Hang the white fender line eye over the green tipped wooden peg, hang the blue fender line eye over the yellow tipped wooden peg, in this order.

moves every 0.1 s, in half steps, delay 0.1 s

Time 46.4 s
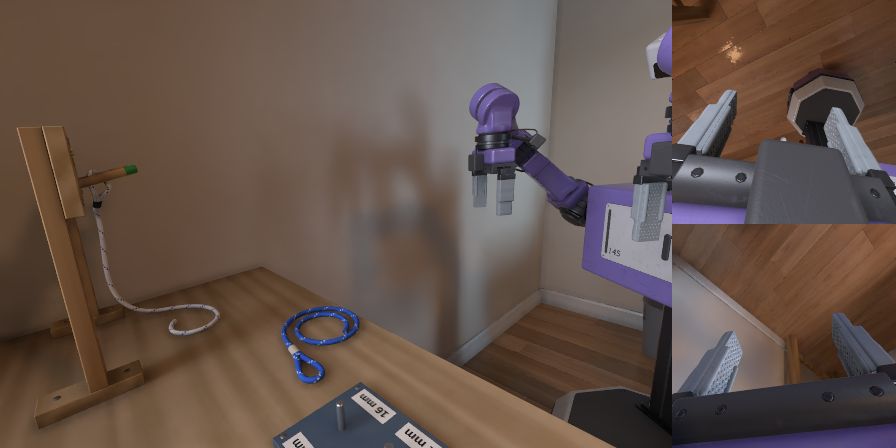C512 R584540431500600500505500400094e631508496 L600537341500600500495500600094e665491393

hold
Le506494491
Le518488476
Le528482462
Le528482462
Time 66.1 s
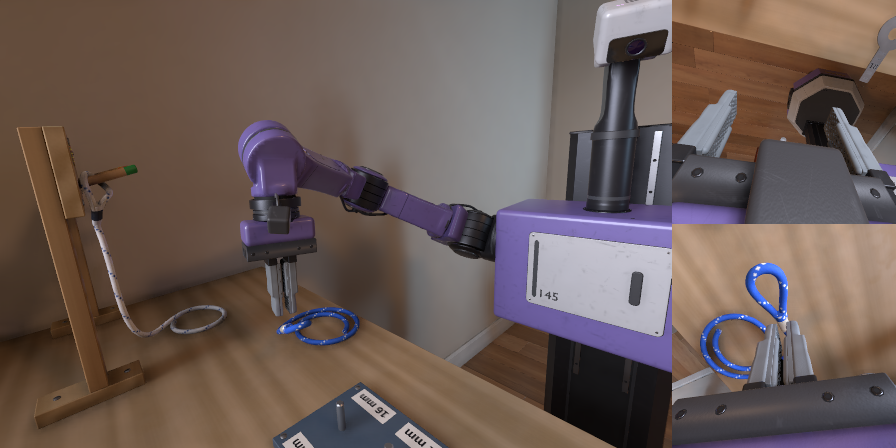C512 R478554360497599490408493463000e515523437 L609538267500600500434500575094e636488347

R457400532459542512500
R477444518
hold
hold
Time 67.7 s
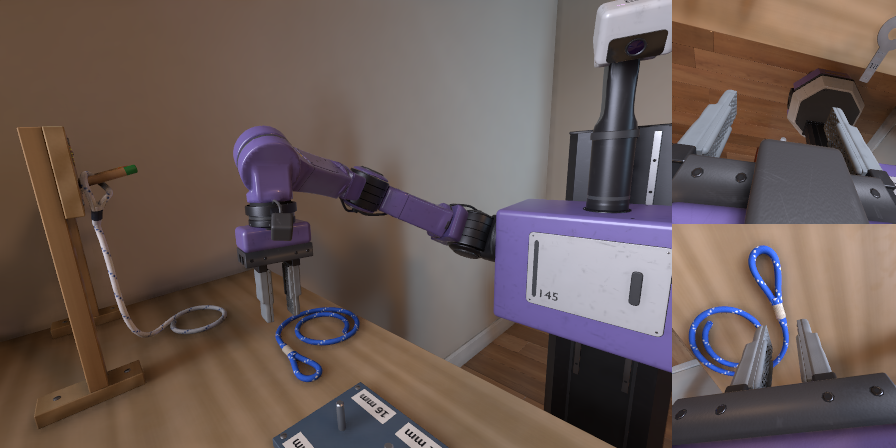C512 R478562359500600498416499446028e515525433 L609537267500600500434500575094e636488347

R502554500
R500548500
R500536500
R500526500500500500472
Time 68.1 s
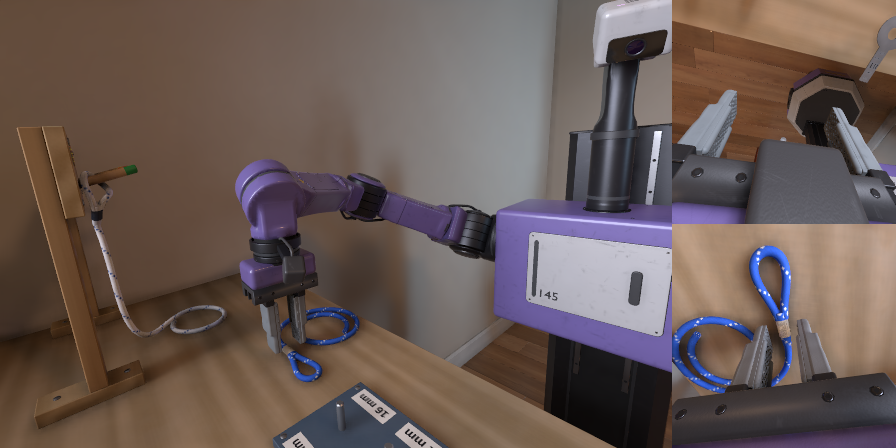C512 R478570359500600500417500444028e513527434 L609537268500600500434500575094e636488347

hold
hold
hold
hold
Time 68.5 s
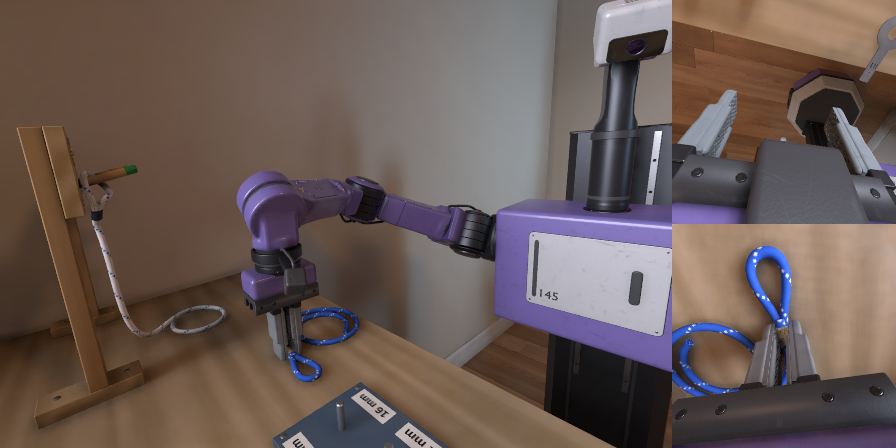C512 R478573359500600500417499444012e512529435 L609537268500600500434500575094e636488347

hold
R500500500500500500500
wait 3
R500500500500500500510
R500500500500500500508
hold
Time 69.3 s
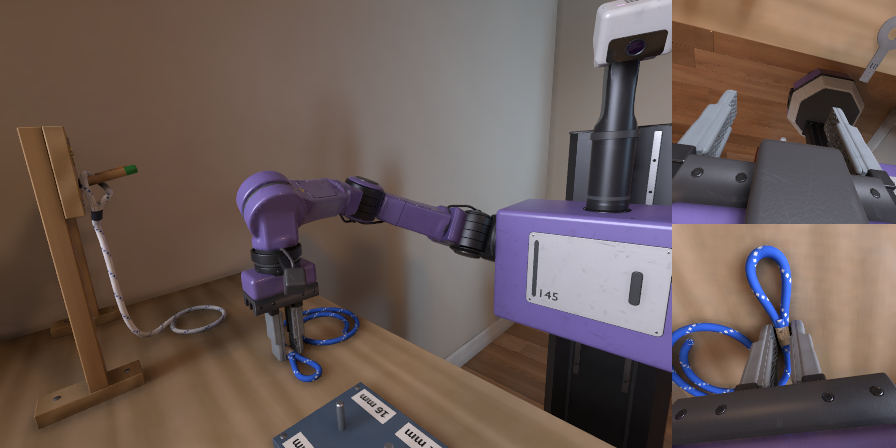C512 R478573359500600500417500444020e512529435 L609537268500600500434500575094e636488347

hold
R500500500500500500480
hold
hold
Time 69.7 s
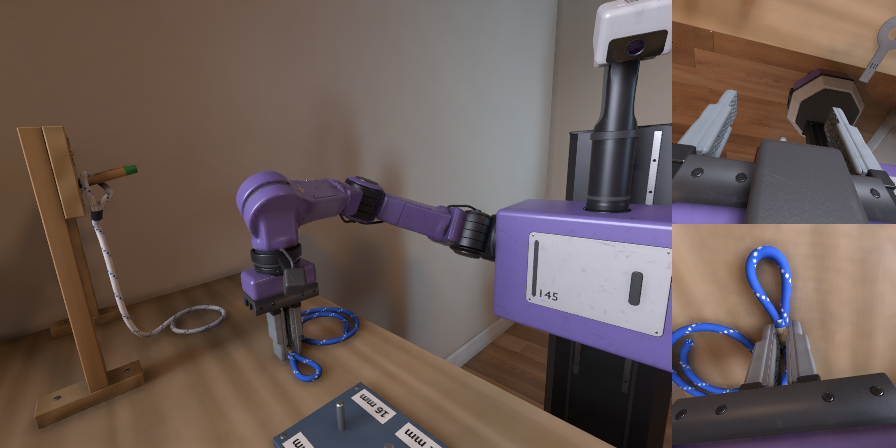C512 R478573359500600500417500444012e512529435 L609537268500600500434500575094e636488347

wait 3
R500506500500500500510
R500510500500500500508
R500510500
hold
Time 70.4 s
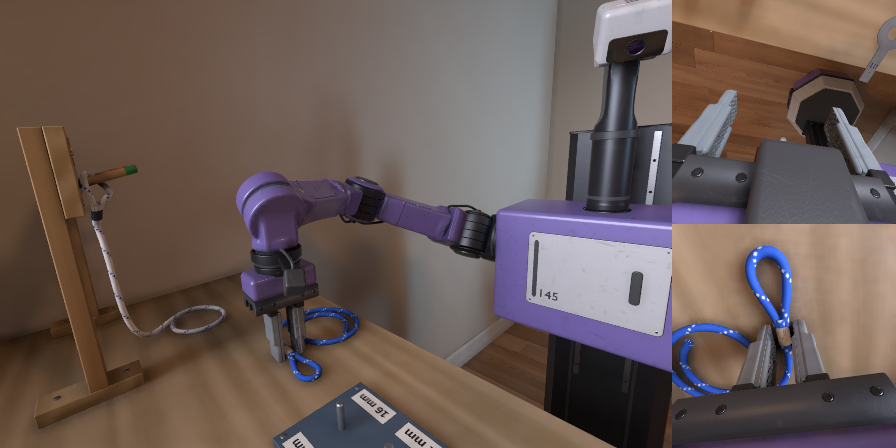C512 R478573359500600500417500444020e512529435 L609537268500600500434500575094e636488347

hold
R500510500500500500480
hold
R498510498
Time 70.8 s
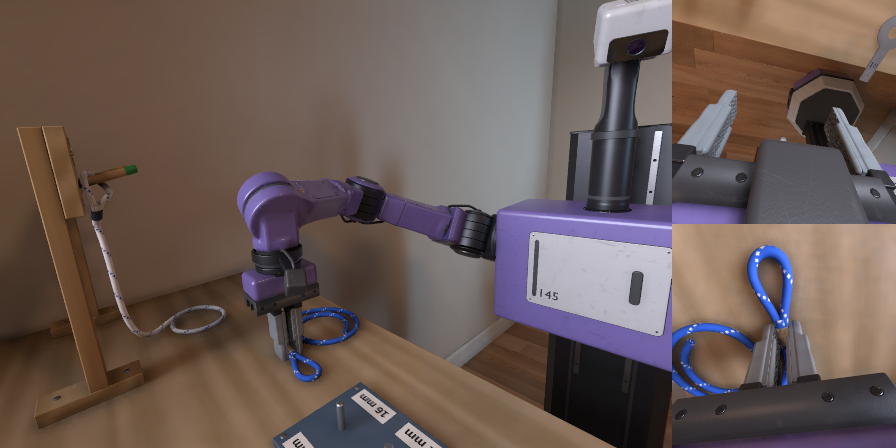C512 R479573359500600500417500444012e512529435 L609537268500600500434500575094e636488347

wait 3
R498502498
R498494498
R498476498
R498454498
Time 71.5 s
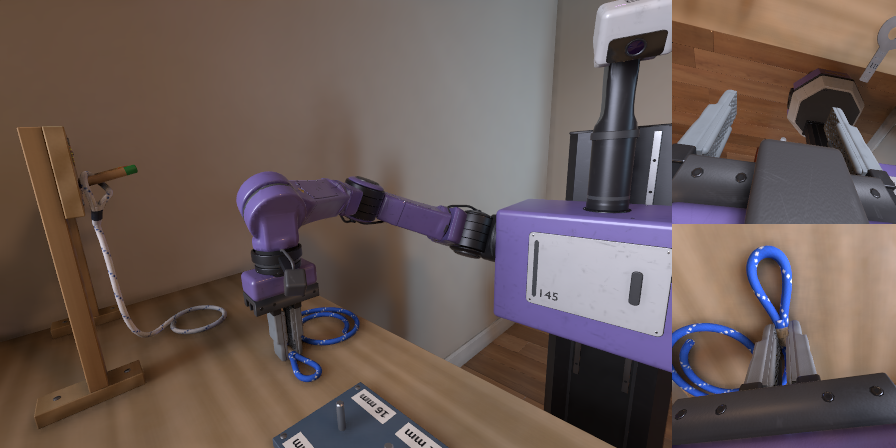C512 R478573359500600500417500444012e513529435 L609538268500600500434500575094e636488347

R496430503496504501500
R491412508490512502500
R482400513480522504500
R473390521469534508500
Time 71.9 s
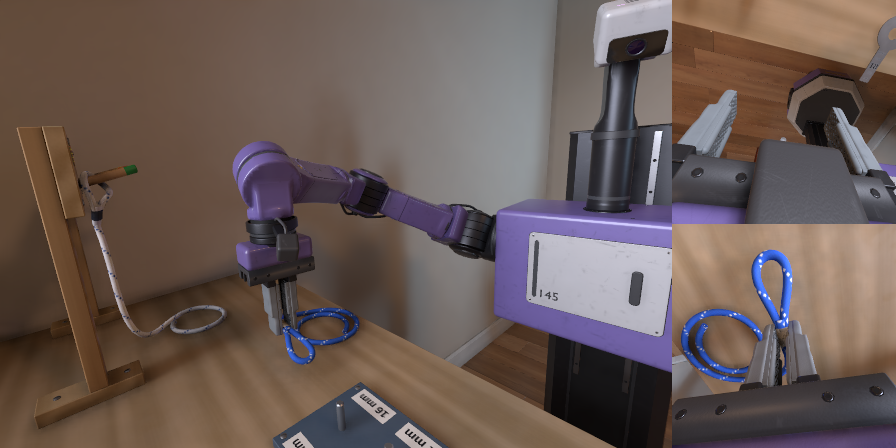C512 R477561359499600497415498447012e514525434 L609537267500600500434500575094e636488347

R465380529459546510500
R456374535452554513500
R450368538446560514500
R446366538444562514500
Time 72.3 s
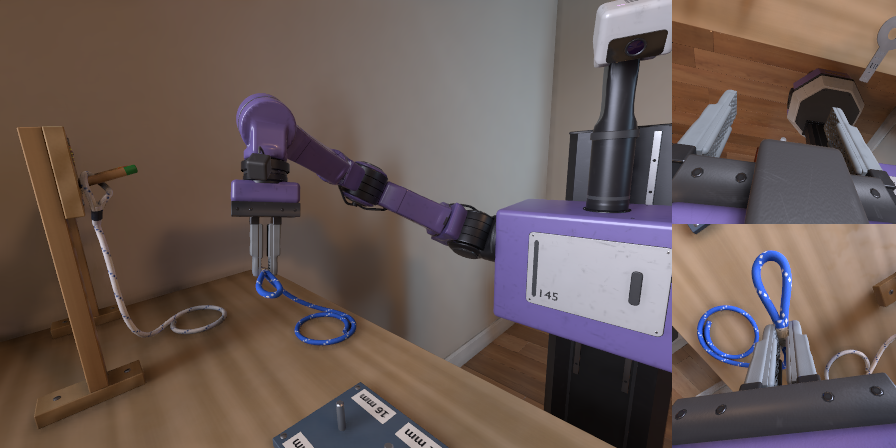C512 R471541364490596474405483474012e516521443 L609537268500600500434500575094e636488347

R446366540443562512500
R444368541443562512500
R445368543444562514500
R443366545444562514500
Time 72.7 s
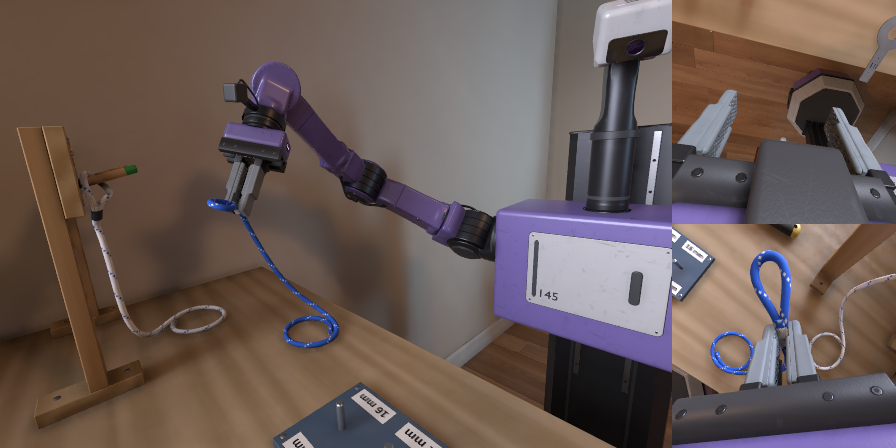C512 R460515372467580449406475522012e517520455 L609537268500600500434500575094e636488347

R444370549446562514500
R443378553446562514500
R440406562448560514500
R436438571450556513500
